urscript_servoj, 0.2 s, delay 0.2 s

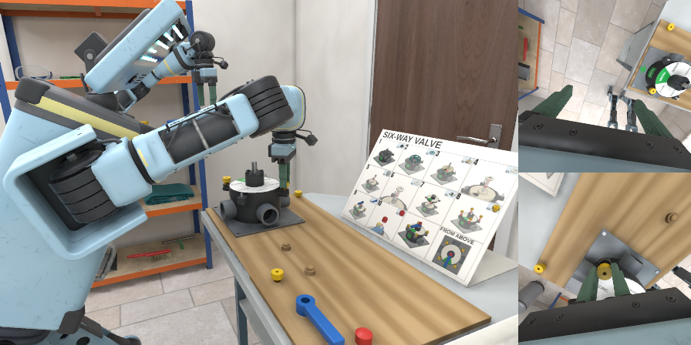R joints 140 11 -113 73 116 -80 102, 578 -54 132, 0 1 -100, -73 -68 -1, 24. L joints 155 48 -93 85 -67 115 -138, 489 317 346, 0 0 -100, 0 -100 0, 110. Torso joints 388. Base. Camera 59 -871 442, 45 85 -28, 88 -48 -3
servoj([2.4432, 0.1972, -1.9666, 1.2709, 2.0251, -1.3892, 1.7794]) # right
rq_move(200) # right
servoj([2.6979, 0.8349, -1.6262, 1.4832, -1.1607, 2.0094, -2.4112]) # left
rq_move(0) # left
set_torso([0.388])
set_base([0.000, 0.000, 0.0000])

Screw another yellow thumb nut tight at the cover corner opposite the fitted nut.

servoj([2.5017, 0.1713, -2.0689, 1.2696, 2.1240, -1.3282, 2.6061]) # right
rq_move(255) # right
servoj([2.6978, 0.8343, -1.6264, 1.4816, -1.1612, 2.0095, -2.4120]) # left
set_base([0.000, 0.000, 0.0001])
